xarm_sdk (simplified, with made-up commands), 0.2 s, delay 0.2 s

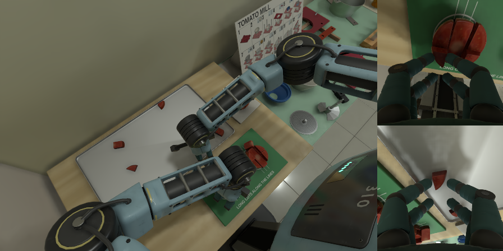R 381 13 885, -2 -23 -97, 92 -38 7, 21, tips 19 -20 131, 19 18 130, -19 19 130, -19 -19 130. L 198 62 918, -24 4 -97, 15 -99 -7, 15, tips 18 15 131, 19 -16 132, -19 -12 130, -19 12 130. Base. Camera 247 207 1554, 31 -29 -90, -64 -76 2
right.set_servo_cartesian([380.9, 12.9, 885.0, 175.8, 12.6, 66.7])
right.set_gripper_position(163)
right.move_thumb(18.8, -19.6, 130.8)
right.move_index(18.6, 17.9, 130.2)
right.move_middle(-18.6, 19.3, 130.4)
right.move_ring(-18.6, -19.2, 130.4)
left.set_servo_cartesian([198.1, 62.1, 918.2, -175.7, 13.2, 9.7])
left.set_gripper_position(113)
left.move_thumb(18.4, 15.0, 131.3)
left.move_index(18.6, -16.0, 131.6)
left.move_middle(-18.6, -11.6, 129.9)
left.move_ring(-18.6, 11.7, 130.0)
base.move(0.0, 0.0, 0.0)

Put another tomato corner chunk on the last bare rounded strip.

right.set_servo_cartesian([380.8, 12.5, 876.5, 175.9, 12.7, 66.3])
right.set_gripper_position(189)
right.move_thumb(18.8, -20.5, 131.5)
right.move_index(18.6, 20.3, 131.1)
right.move_middle(-18.6, 20.4, 131.2)
right.move_ring(-18.6, -21.3, 131.1)
left.set_servo_cartesian([198.2, 62.6, 910.8, -175.8, 12.7, 9.7])
left.set_gripper_position(0)
left.move_thumb(18.4, 11.1, 130.3)
left.move_index(18.6, -9.9, 129.8)
left.move_middle(-18.6, -11.6, 129.8)
left.move_ring(-18.6, 11.3, 129.8)
